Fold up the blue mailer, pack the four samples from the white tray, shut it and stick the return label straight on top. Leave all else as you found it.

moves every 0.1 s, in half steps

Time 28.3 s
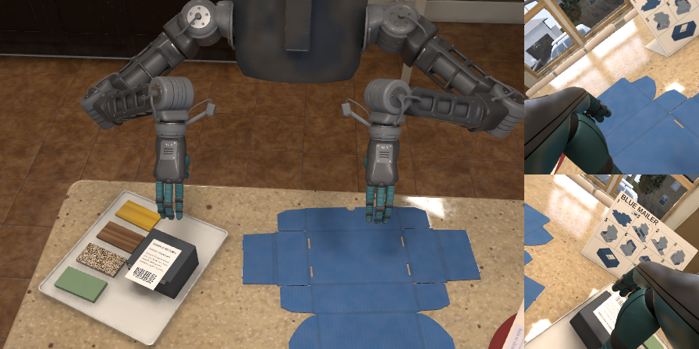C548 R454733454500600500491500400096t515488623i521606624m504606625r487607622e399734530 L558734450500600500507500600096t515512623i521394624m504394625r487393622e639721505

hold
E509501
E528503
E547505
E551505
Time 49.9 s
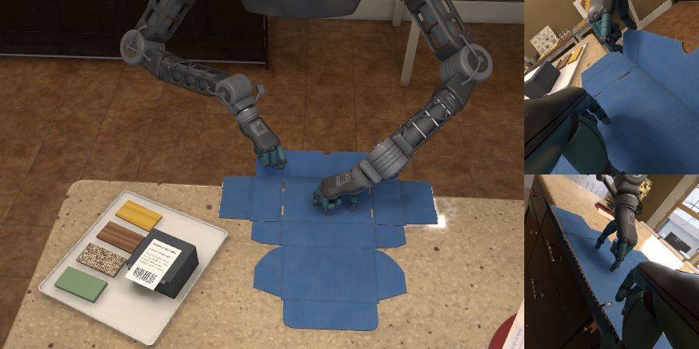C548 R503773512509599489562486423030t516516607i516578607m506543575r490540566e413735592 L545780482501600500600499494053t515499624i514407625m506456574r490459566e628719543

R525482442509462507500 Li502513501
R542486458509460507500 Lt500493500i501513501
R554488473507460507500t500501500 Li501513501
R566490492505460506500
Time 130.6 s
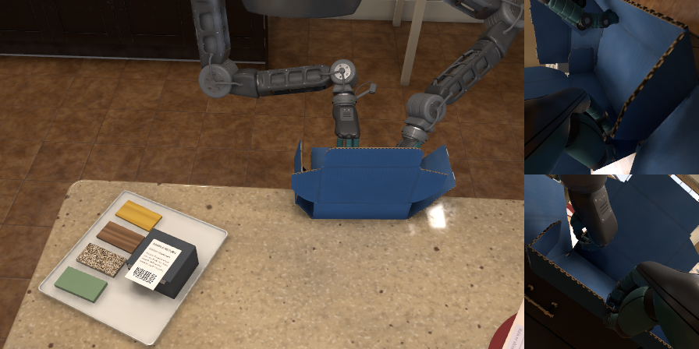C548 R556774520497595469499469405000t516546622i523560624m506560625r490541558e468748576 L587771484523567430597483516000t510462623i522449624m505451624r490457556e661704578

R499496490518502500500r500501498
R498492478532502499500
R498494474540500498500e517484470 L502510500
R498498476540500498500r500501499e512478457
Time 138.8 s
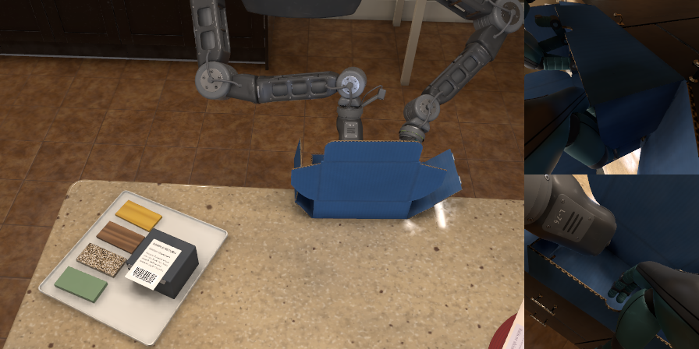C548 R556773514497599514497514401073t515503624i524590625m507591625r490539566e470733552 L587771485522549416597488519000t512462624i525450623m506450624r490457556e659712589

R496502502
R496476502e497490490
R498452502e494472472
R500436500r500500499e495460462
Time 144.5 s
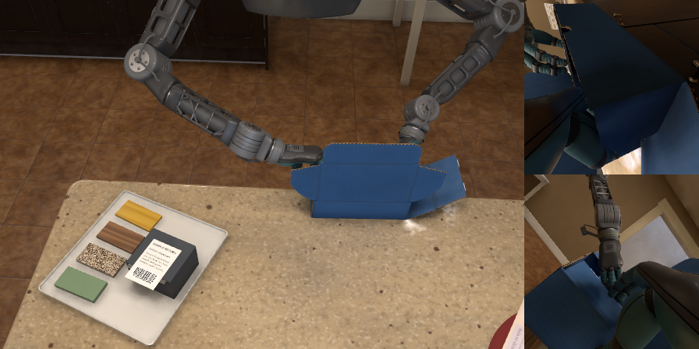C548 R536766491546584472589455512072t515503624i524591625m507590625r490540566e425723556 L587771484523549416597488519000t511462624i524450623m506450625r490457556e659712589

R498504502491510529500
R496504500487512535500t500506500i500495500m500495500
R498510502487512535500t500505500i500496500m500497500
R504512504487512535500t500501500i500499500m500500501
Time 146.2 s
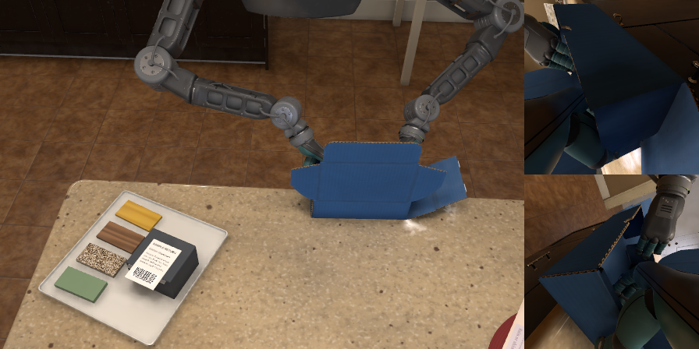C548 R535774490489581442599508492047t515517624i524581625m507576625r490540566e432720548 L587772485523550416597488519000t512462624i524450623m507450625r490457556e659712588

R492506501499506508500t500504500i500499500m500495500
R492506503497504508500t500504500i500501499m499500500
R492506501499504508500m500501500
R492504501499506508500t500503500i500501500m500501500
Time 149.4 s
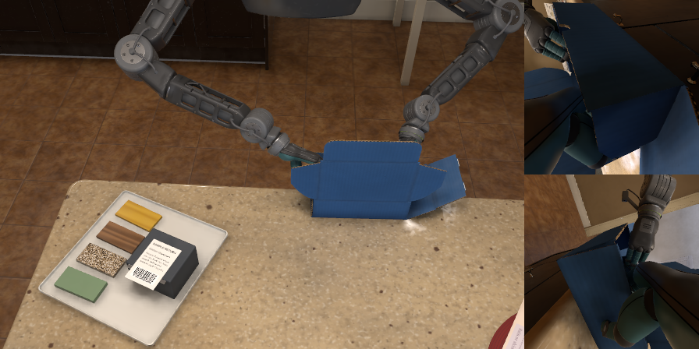C548 R530774490519577440598484511017t516537622i523571625m506567625r490542560e420713551 L587772485523549416597488519000t510461623i520449624m506450625r490457556e659713589

Rt502519493m500488496r500501498 L506508495496500498500
hold
Rt502520492i499489498m500487495r500501498
Rt502521491i499489497m499486494 Li497516492
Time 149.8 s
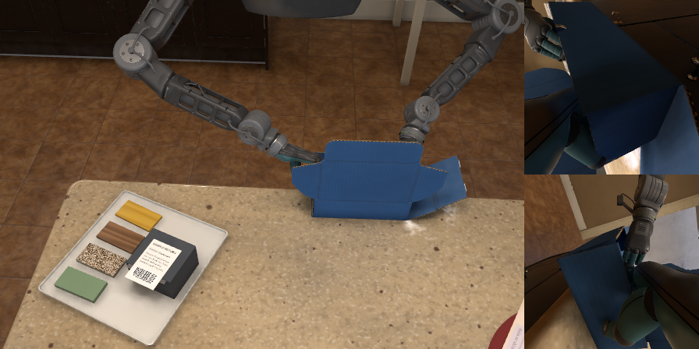C548 R530774490522577440597481512016t516538622i523571625m506567625r490543557e419713552 L587772484523547415597488519000t510461623i522449624m506450625r490457556e658713590

hold
R502498500501506510500t502522490i499488497m499485494r500500499
R500500500502516522500
R500502502501524530500t503524489i499487497
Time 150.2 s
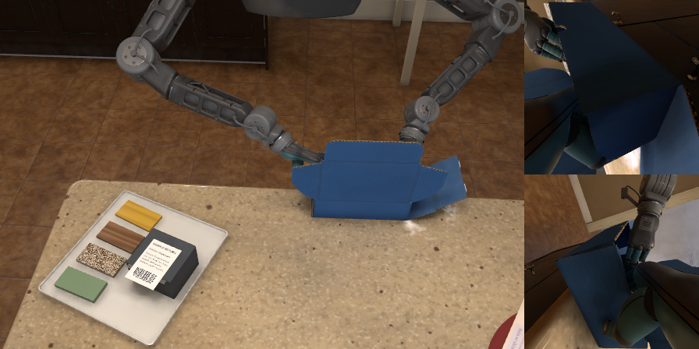C548 R530774490511579439599490505016t516538623i523570625m506567625r490543556e421715552 L588772484523547415597488519000t510461623i521449624m506450625r490457556e658713590

R496502500501526532500t503526487m500484493
R490498499500518522500t503527486i499486496
R486498497t503528486m500483493
R486502499500496496500t503529485i499486496 L502508500500500500500
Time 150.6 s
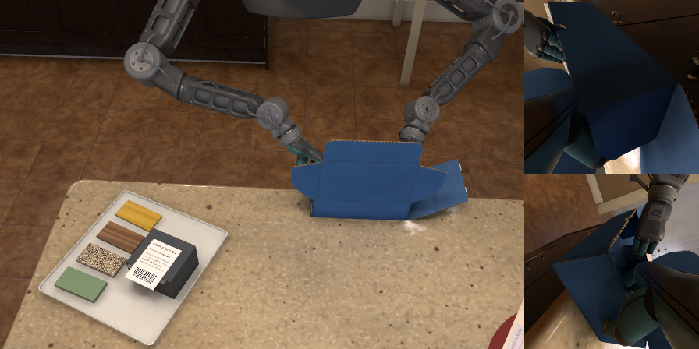C548 R530773490497579439600501496016t516538623i523570625m507567625r490543556e425719553 L587772484523547415597488519000t510461623i521449624m506449625r490457556e658714590

R492506499500486482500t503529485i499485496m499481492 L502508500
R496508498499478472500t503530484i498484496
R502506498499476470500t503531483
R506502499498482478500t503532482m499481491
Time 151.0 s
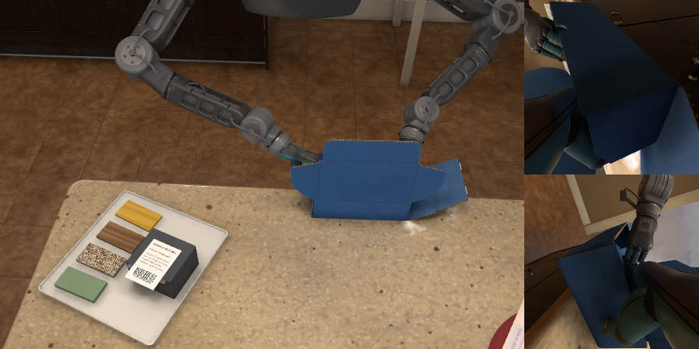C548 R530774489519577440598483510011t516540622i523567624m507565625r490543556e420715553 L587772484523547415597488519000t510461623i521449624m506450625r490457556e658713590

R508502499499492488500t503528485i499488496m499484492
Rt503529484i499488496m498483492 Lt507461478i498516492m498518489
R502500502
hold
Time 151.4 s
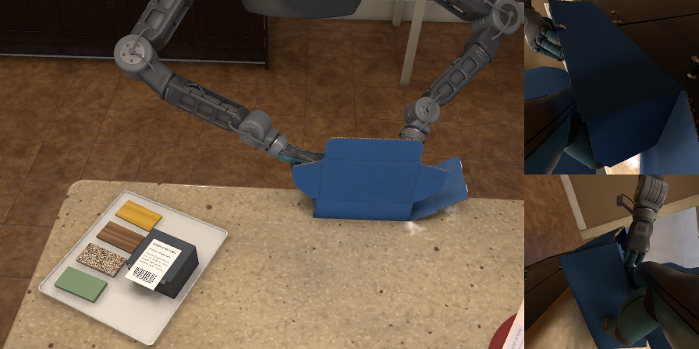C548 R531774489522577440597481512009t516541621i523566624m505563624r490543556e420713552 L588772484523547415597488519000t510461623i522449624m506450625r490457556e658714590

hold
hold
R506502501499508508500t502526486i499490497m500485493r500500499
R510502499496516518500t501519491i499494498m500489495
R514502497494522525500t499513495i500498499m500492496
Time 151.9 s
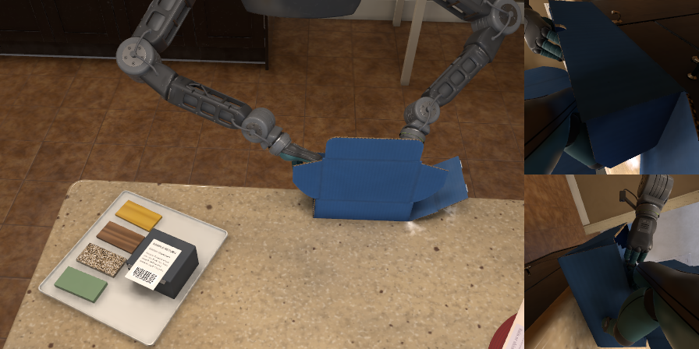C548 R531774489515577438599487507009t517541622i523566624m506563624r490543555e421718554 L588772484523547415597488519000t511461623i523449624m506450625r490457556e658714590

R514502495494524527500t499509497i500500499m500494497
R511502493494524527500t499507497i500502500m500496498
R511502493494524527500t499506498i500503501m500498499
R511502493494524527500t499505498i500501501m500499500
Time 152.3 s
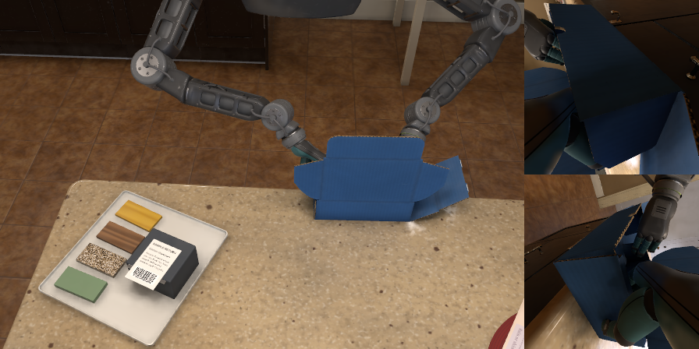C548 R532774488491575435600505492012t515538623i523567624m506563623r490543555e430725554 L588772484523547415597488520000t511461624i523449624m506450625r490457556e658714590

R511502493494524527500t499505499i500501501m500500501
R511502493494522527500m500501501
R509502493496520524500t499508498i500499500m500499501
R508502495497514516500t499507498
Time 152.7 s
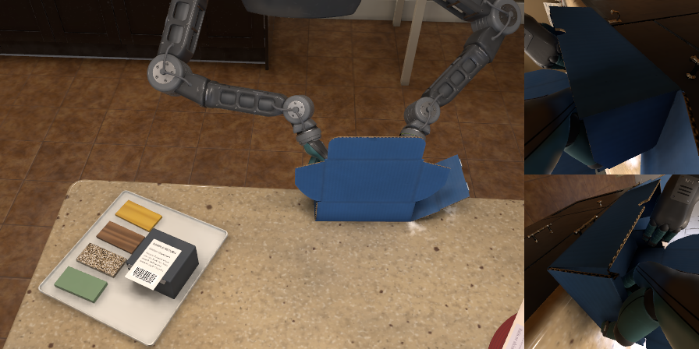C548 R532774487469570435595521477015t515536623i523568625m506565625r490543555e440728552 L588773484523547415597488520000t511461624i523448624m506450625r490457556e658714590

hold
Rt500506498
hold
Rt501506499
R502504500498498496500t502516494i500495499m500492497r500499502
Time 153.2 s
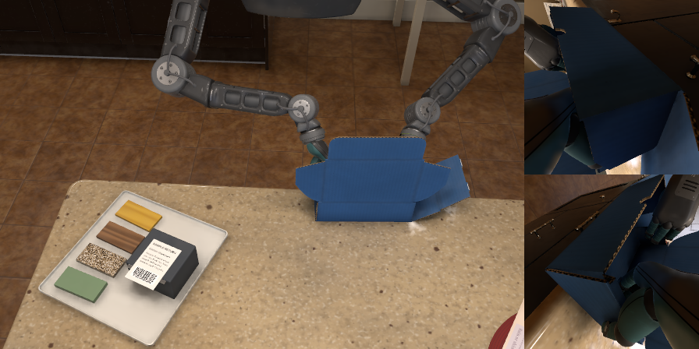C548 R533774486466569436594524475015t514536623i523567625m506565625r490543555e442728551 L588772484523547415597488520000t511461624i523448624m506450625r490457556e658714590

R498502502497488486500t504529487i499488497m499486494
R496502502498478476500t505536480i498485495m499482492r500500501e449490515
R494502503497474472500
R496500502497472470500t506532481i499489496m499483492r500501499 Li496518491m498516490
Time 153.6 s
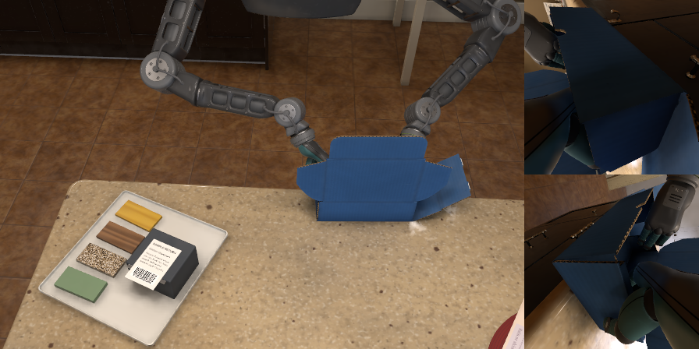C548 R532774486484572432599510487004t515542622i522561623m506561624r490543557e433726553 L588772484523547415597488520000t511461624i523448625m506450625r490457556e658714590

R496498502499472470500
R496498502501472468500
R496500502501472468500
R498498502501472468500 Lt505461478i495519490
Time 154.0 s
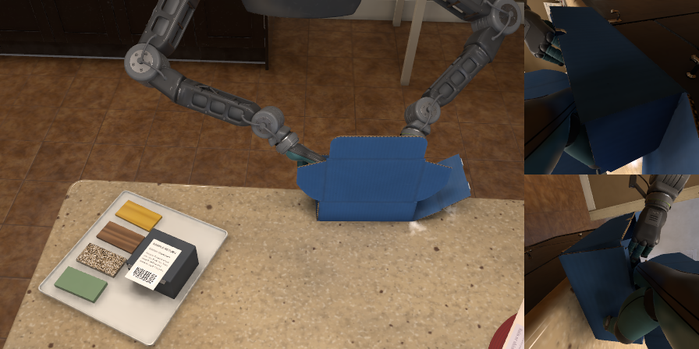C548 R532774486511572432599491506003t516543621i523561624m505561625r490544557e424721554 L588772484523547415597488520000t512462624i524448625m506451625r490457556e658714590

R498498502501472468500
R498498500501472468500
R496498498501472466500
R494498501499476472500
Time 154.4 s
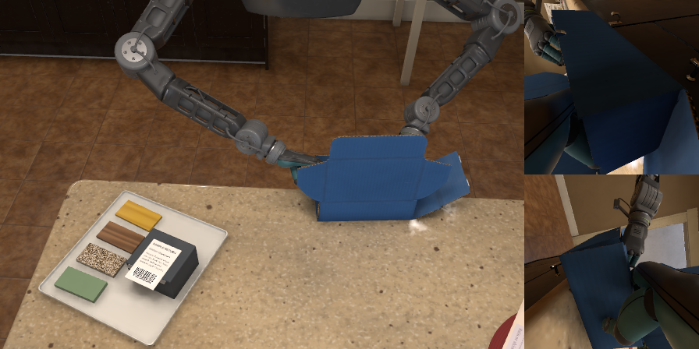C548 R532773486535569437594472521005t515539622i522560622m505558624r490544556e421708547 L588772485523547415597488520000t511461623i521447625m506450625r490457556e658714590

R494498505500482480500t505535481i499492498m501487493
hold
R501500508
Rt504537480m499489493
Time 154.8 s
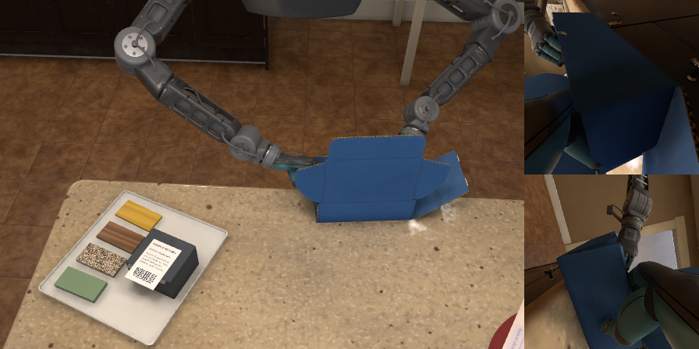C548 R532773486540568439591467524006t515538623i522560623m507557624r490544556e421703545 L587772485523547415597488519000t511461623i521447625m506450625r490457556e658714590

R501502508497490494500t504534482i500493498m498491494 L504504496t504465481i499517491m498516490
R503502508502496504500t503528487i500497500m499494496 Lt502472487i499513494m499513493
R507500507509502513500t502524490i501499501m499496497 Lt501476490i501511495m499510494
R509500507512506519500t502520492i501501501m500496498 Lt501479492i502510496m499509495
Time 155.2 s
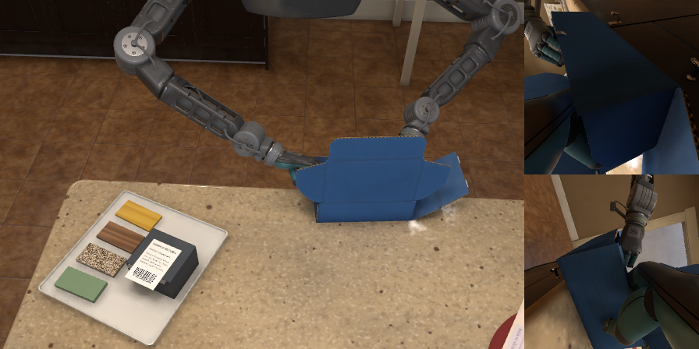C548 R531773486532574440595474519006t515540622i523562624m506560624r490544556e421703544 L588773484523547415597488519000t511461624i522447625m506450625r490457556e658714590

R510498505514508521500t502517493 Lt500481493i500509496
R510498503514512523500t502514494m500495497 Lt500482493m499507496
R510498501514514527500t501512495 Lt500483493
R510500501515514529500i500501500m500495498 Lt500484494i499508497
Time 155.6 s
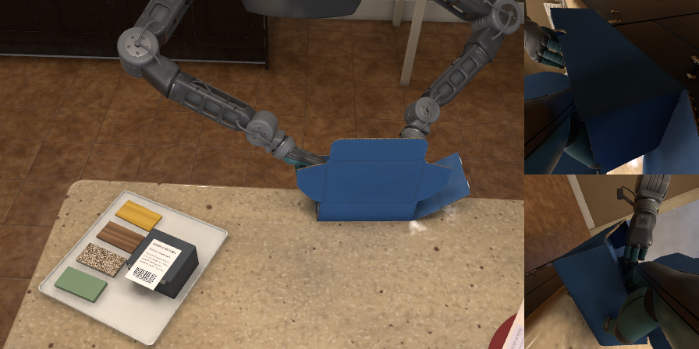C548 R532773486513583446599490509006t515541622i523562624m506560624r490544556e424703542 L588772484523547415597488520000t510462624i523447625m506450625r490457556e658714590

R510500499514514527500t501511496m500496499 Lt499485494
R506508501510510517500i500499500 Lm500506497
R504514502i500499500 Lt499485495i499507497
R502522502m500497499
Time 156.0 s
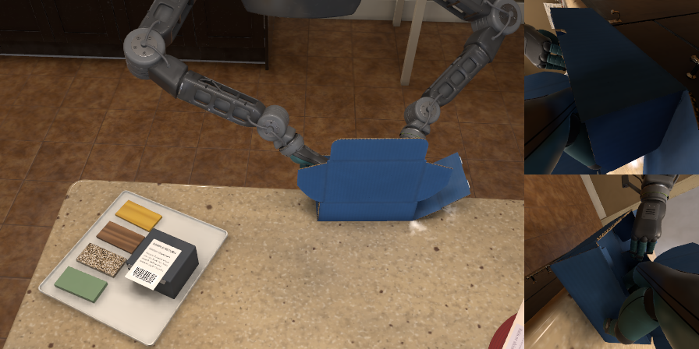C548 R533774486502586449600499503006t514541622i523562624m506560624r490544556e429702539 L588772484523547415597488520000t510463624i523447625m506450625r490457556e658714590

R502526502t503510497 Lm500505497
Rt503509497m500496499
hold
hold
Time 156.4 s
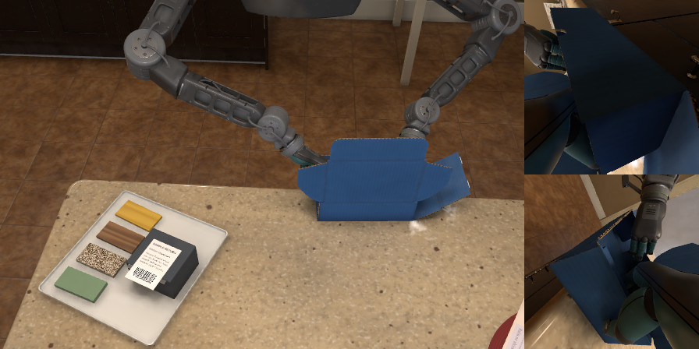C548 R533774486503586449600499503007t514539623i523562624m506559624r490544555e429702540 L588772484523547415597488520000t510463624i524447625m507450625r490457556e658714590

R498530502t502508497i500501500m500498499
R498536504t502507498i500502500m500499500
R498542504t502506498 Lt500485495m499504498
R496546504t501506499i500502501m500500501
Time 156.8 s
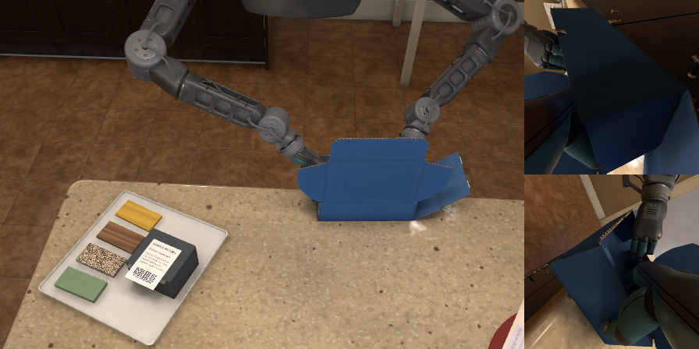C548 R534775486503585448600498504010t515536623i523564624m506558624r490543553e429703540 L588772484523547415597488520000t511463624i524447625m507450625r490457556e658714590

Rm500501500
Rt501507498
Ri500501500r500500503
hold
Rt501507498r500500504
hold
hold
hold
hold
hold
hold
hold
hold
hold
hold
hold
hold
hold
hold
hold
hold
hold
hold
hold
hold
hold
Lt500486495i498508497
hold
hold
hold
hold
hold
hold
hold
hold
hold
hold
hold
hold
hold
hold
hold
hold
hold
hold
hold
hold
hold
hold
hold
hold
hold
hold
hold
hold
hold
Lt501486495i498509496
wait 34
Lt500486495
hold
hold
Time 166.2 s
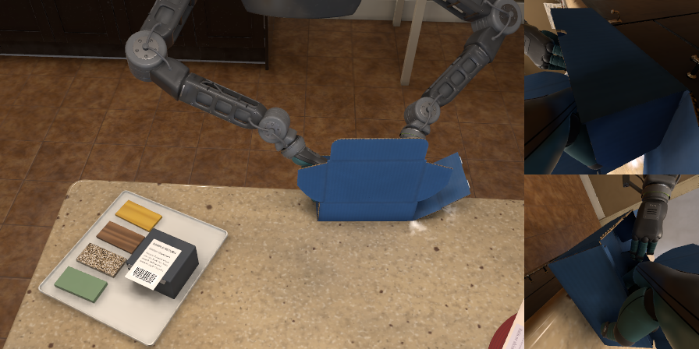C548 R534775486504585448600498504013t515535624i523566625m506559624r490543552e430703540 L588772484523547415597488520000t511463624i523447625m506450625r490457556e658714590

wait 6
R491530507
R491516507
R492504505r500500504
R494494505
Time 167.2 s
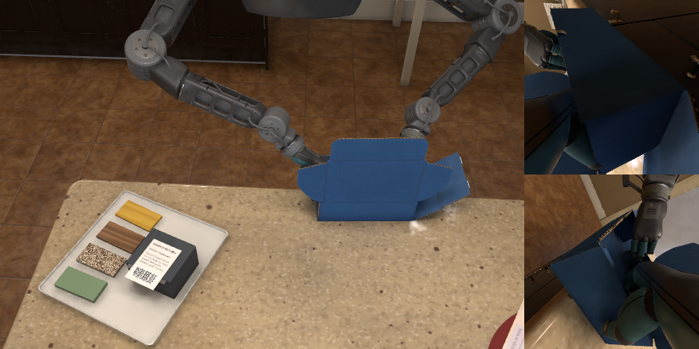C548 R533774486503586449600499503011t515537623i523566625m507560624r490543555e429702539 L588772484523547415597488520000t511463624i523447625m506450625r490457556e658714590

R496492502
Rt500502500
Rt499500500i500501500m499500500r500499502
hold
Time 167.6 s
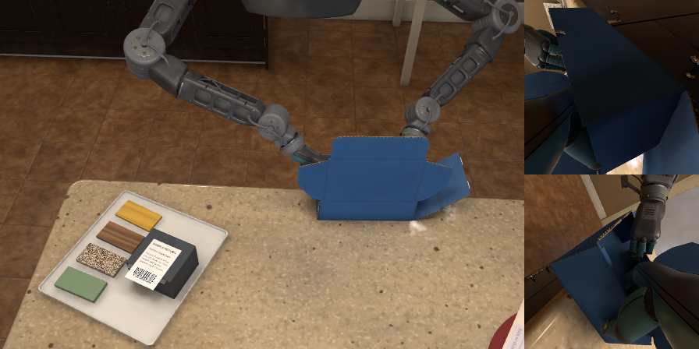C548 R533773487502587450600499503011t515538624i523566625m506561624r490542557e429701539 L588772484523547415597488520000t511463624i523447625m506450625r490457556e658714590

R500500500t500502499r500499502
Rr500500502
hold
Rt500502500r500500501
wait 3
